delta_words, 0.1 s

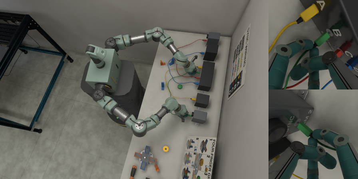R 146 1385 316, 48 87 -14, -83 50 25, 14, tips 0 28 102, 8 3 146, -8 3 146. L 252 1386 674, 51 86 -3, 81 -49 -32, 14, tips 0 -28 100, 9 -4 146, -8 -2 145. Base. Camera 1437, -17 91 37, 98 19 0

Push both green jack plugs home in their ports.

R right 7 up 1 near 2 tipaway 0 open 7t500500501i478496487m522496487 L right 7 up 2 near 2 tipaway 0 open 4t500500500i481507489m520501490 B500500500
